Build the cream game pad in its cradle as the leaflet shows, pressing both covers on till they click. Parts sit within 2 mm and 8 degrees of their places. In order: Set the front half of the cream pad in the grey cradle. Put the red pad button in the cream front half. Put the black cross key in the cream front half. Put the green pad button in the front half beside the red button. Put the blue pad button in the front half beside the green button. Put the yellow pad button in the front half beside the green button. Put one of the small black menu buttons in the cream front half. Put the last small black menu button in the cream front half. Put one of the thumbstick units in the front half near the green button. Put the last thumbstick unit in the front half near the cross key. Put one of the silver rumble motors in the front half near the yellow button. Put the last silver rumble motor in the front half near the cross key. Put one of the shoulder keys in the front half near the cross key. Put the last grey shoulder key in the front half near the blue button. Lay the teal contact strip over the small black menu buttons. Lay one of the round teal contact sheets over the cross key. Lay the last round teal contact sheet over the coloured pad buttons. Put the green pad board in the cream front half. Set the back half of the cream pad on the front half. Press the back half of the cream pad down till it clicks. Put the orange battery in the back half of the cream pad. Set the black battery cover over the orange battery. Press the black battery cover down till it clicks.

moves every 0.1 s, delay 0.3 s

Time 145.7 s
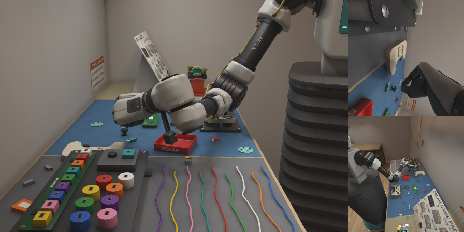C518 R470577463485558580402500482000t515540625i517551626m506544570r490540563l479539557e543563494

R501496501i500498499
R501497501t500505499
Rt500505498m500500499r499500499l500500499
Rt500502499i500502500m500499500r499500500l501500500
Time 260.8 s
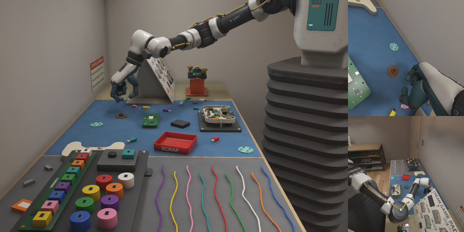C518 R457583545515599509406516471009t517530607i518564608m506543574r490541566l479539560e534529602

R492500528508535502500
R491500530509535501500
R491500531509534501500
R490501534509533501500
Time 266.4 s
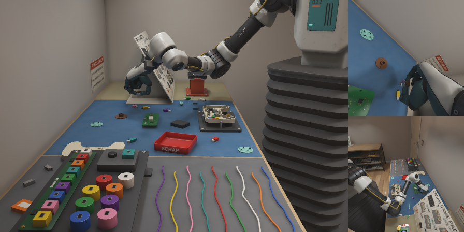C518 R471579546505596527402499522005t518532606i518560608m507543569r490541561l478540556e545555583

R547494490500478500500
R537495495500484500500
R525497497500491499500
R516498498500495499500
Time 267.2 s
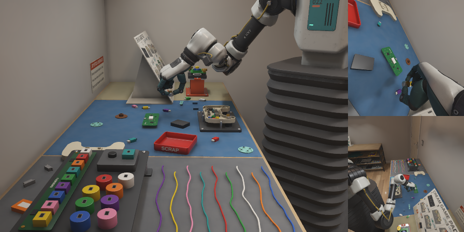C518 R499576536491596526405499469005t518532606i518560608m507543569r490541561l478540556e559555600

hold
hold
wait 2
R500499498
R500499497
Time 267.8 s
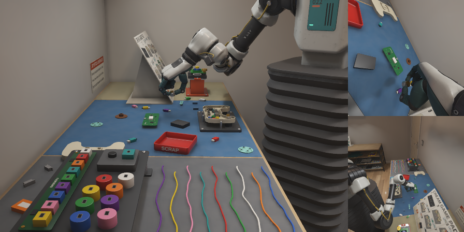C518 R499576536491596526405500469005t518532606i518560608m507543569r490541561l478540556e560555600

hold
hold
hold
B499500501
B492504504
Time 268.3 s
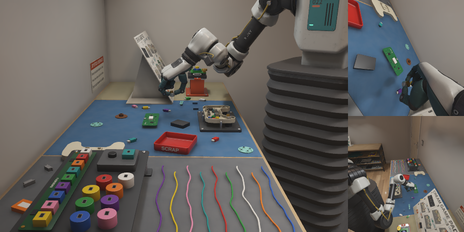C518 R499576536491596526405500469005t518532606i518560608m507543569r490541561l478540556e560556599

B481511510
B468518518
R506496500 B457524525
B449528529
B445530530
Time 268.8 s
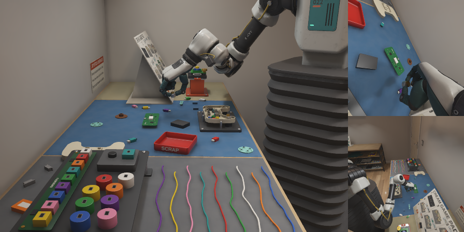C518 R501577535491596526405500468005t518532606i518560608m507543569r490541561l478540556e563556599

B445530530
B449528529
B456524526
B465519520
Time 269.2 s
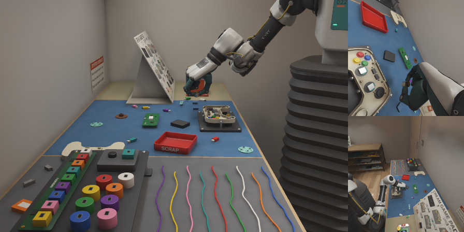C518 R521576533489596525408500462005t518532606i518560608m507543569r490541561l478540556e579556602

B478513513
B490506506
hold
hold
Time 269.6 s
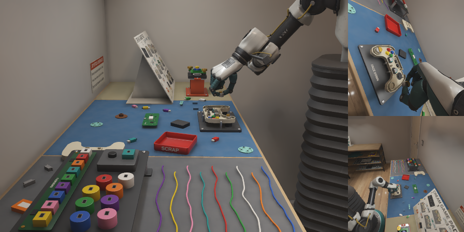C518 R544576533487596524411499454005t518532606i518560608m507543569r490541561l478540556e593556605

hold
hold
hold
hold
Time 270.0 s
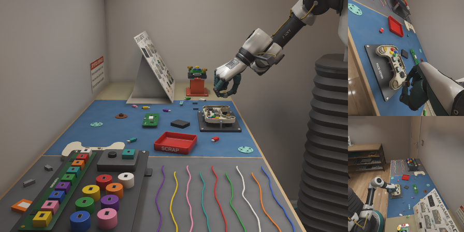C518 R546577532487596524412500453005t518532606i518560608m507543569r490541561l478540556e595556605

hold
hold
R499508497500499500500
R498516496500498500500
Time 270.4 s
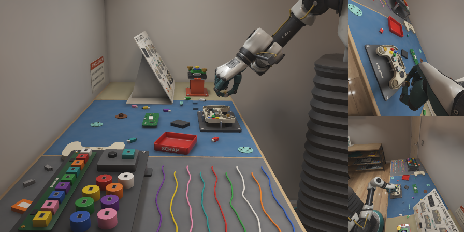C518 R547576533487596524412500453005t518532606i518560608m507543569r490541561l478540556e596556606

R499519496
R500514497
R501508498
R500504499
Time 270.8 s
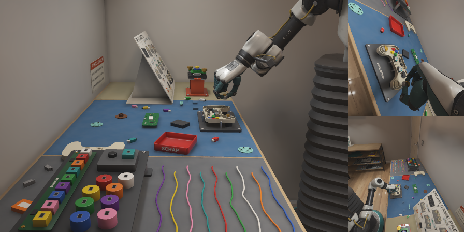C518 R546580532487596524412500452005t518532606i518560608m507543569r490541561l478540556e598558605

hold
hold
hold
R502499499500499500500
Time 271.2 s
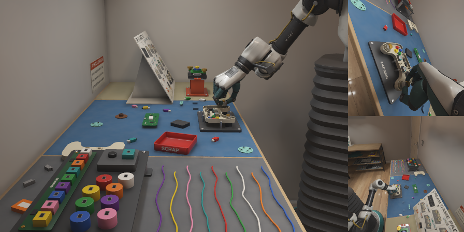C518 R546584532486596524413500451005t518532606i518560608m507543569r490541561l478540556e602561604

R502500498
R501502498
R501503498
R501503499t500501500i501496498r500501500l500500499
R501502499
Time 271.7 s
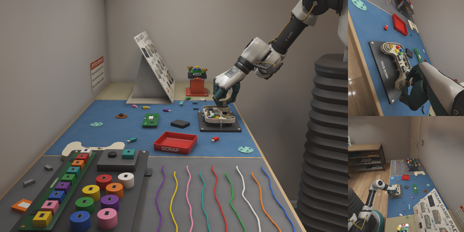C518 R546584532486596524413500451005t518532606i518560608m507543569r490541561l478540556e602560604

R501502499
R501501499
R501501499
hold
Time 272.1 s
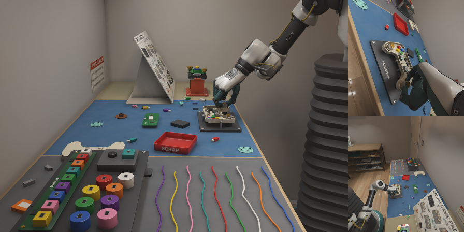C518 R546586532486596524413500451005t518531607i518560608m507543569r490541561l478540555e603561604

hold
R501496499
R501492499
R501489499
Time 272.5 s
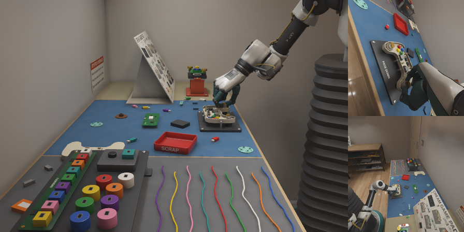C518 R546586532486596523413500450005t517532606i518560608m507543569r490542561l478540555e603562603

R501490498
R501493499
hold
hold
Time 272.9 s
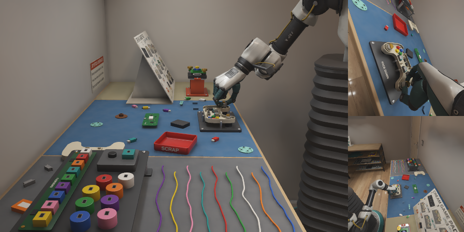C518 R546584532486596524413500451005t518532607i518560608m507543569r490542561l478540555e602561604

R501498499
hold
hold
hold
R501501499
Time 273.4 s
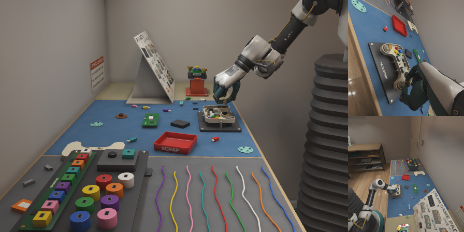C518 R546583532486596524413500451005t518532607i518560608m507543569r490542561l478540555e601560604

R501504499501501500500
R501506499
R501505499
R501504499
R501503500
R501502499
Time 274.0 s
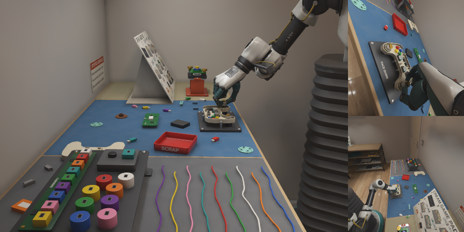C518 R546584532487596524413500451005t518532607i518560608m507543569r490542561l478540555e602562603

R501501499
hold
R501500499
hold
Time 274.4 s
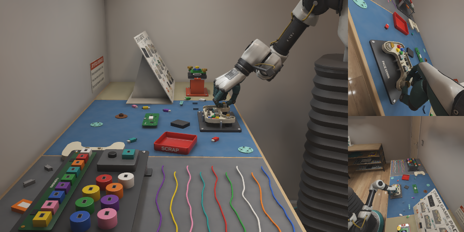C518 R546586532487596525413500451005t518532607i518560608m507543569r490542561l478540555e604562602

hold
R501495499
R501491499
R500489499
R500491499
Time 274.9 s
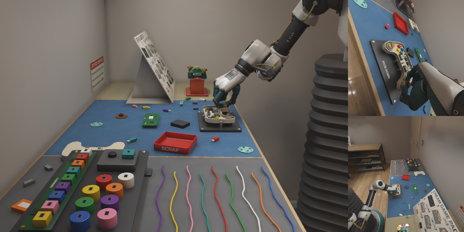C518 R546586532486596525413500451005t517532607i518560608m507543569r490542561l478540555e604562602

R501493499
hold
hold
Rt500501499i500497499
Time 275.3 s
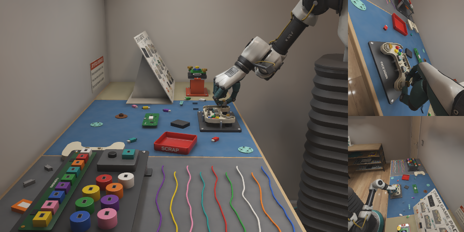C518 R545583532486596525413500451005t518532607i518560608m507543569r490542561l478540555e601561603

hold
hold
R501501499
R501504499500501500500
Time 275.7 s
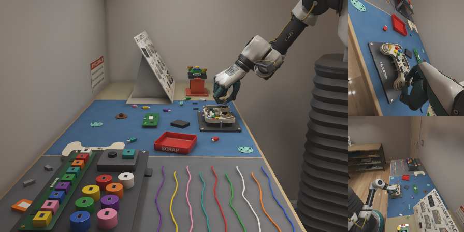C518 R546583532487596525413500451005t518532607i518560608m507543569r490542561l478540555e601561603

R501506499
R501506498
R501505499
R501503499
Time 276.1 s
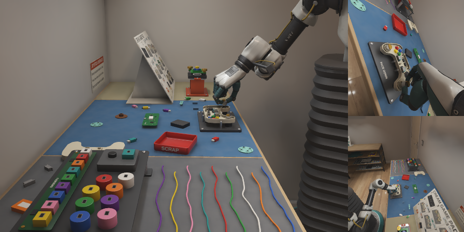C518 R546583532487596525413500452005t518532607i518560608m507543569r490542561l478540555e602561603

R501502499
R501501499
hold
hold
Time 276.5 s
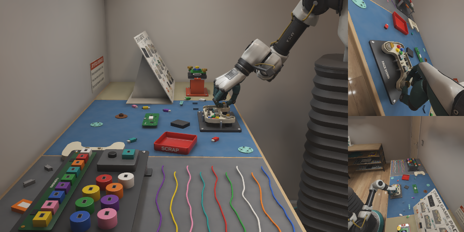C518 R546586532487596525412500452005t518532607i518560608m507543569r490542561l478540555e604562602

R501500499
R501498499
R501493499
R501490499
R501489499
R501492499
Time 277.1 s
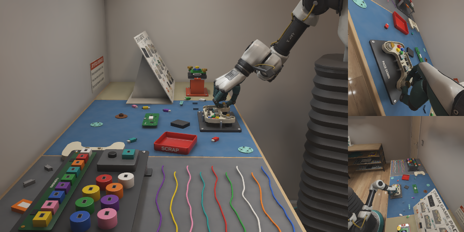C518 R546586532487596525412500452005t518532606i518560608m507543569r490542561l478540555e604563602

R500494499
hold
hold
hold
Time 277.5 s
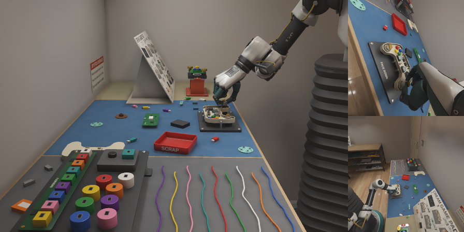C518 R546583532487596525412500452005t518532606i518560608m507543569r490542561l478540555e602561602

R501501499500499500500
R501504499
R501505499
R501505499
R501504499
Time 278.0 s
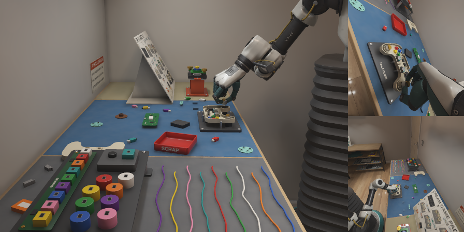C518 R546583532487596524412500452005t518532606i518560608m507543569r490542561l478540555e601561603

R501503499
R501502499
R501501499
R501501499
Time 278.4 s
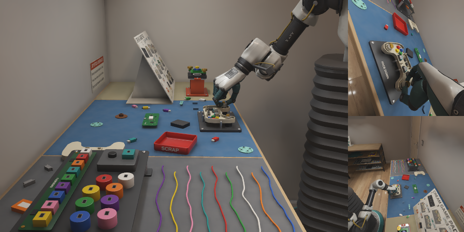C518 R546585532487596524413500451005t518532606i518560608m507543569r490542561l478540555e603562603

hold
hold
R501495499
R501491499
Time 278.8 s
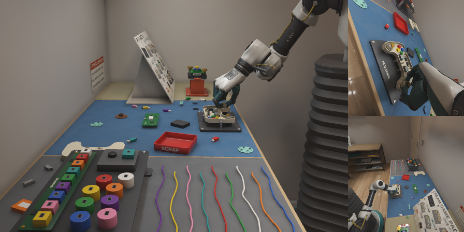C518 R546586532487596524413500451005t518532606i518560608m507543569r490542561l478540555e604562602

R501489499
R501491499
R501493499
hold
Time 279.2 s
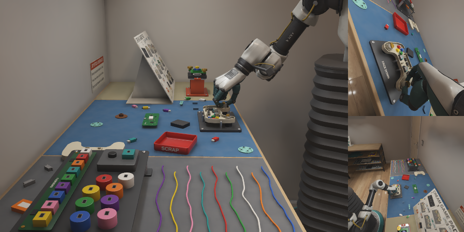C518 R546585532487596524413500451005t518532606i518560608m507543569r490542561l478540555e603562603

hold
hold
R501501499
R501504499
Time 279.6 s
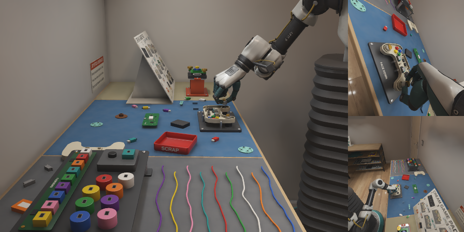C518 R546583532487596524413500451005t518532606i518560608m507543569r490542561l478540555e601561603

R502506499
R502506499
R501504499
R500503499
R501502499
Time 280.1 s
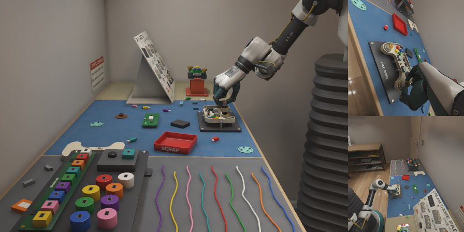C518 R546584532487596524413500451005t518532606i518560608m507543569r490542561l478540555e602561603

R501502499
hold
hold
hold
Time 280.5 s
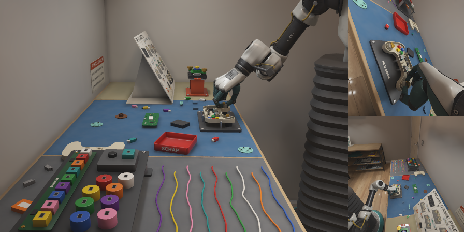C518 R546586532487596524413500451005t518532606i518560608m507543569r490542561l478540555e604562602

Ri500499500
Rt500499500i500501500
Rt500496501i500503500
Rt500495501i500503499
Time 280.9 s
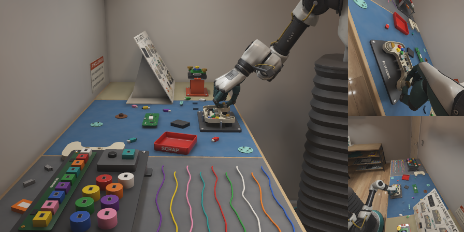C518 R546586532487596524413500451005t518532606i518560608m507543569r490542561l478540555e604562602

hold
Rt500498500
Rt500498500
hold
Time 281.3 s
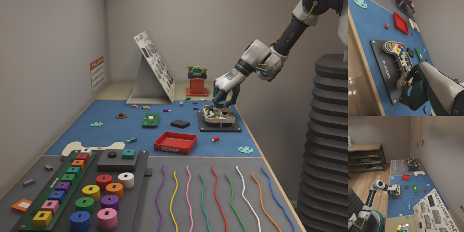C518 R546586531487596524413500451010t517529606i518564608m507543569r490542561l478540555e604562602

hold
hold
R498488499
R493477499500499500500t501499501
R477472497500498501500t500501501i499501500m500500501r500500501l500500501
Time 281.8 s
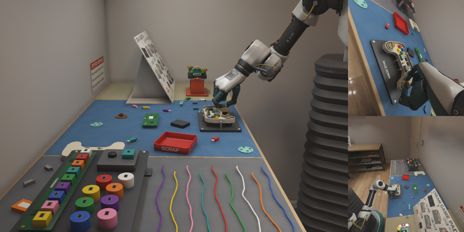C518 R546586532487596524413500451011t517528605i518564608m507543569r490542561l478540555e604562602

R462477496500497500500m500500503r500499503l500500502
R450485495500495500500t500502500i500501500m500500504r500498503
R445492495500493500500m500500504r500499503l500500502
R444497495499492500500
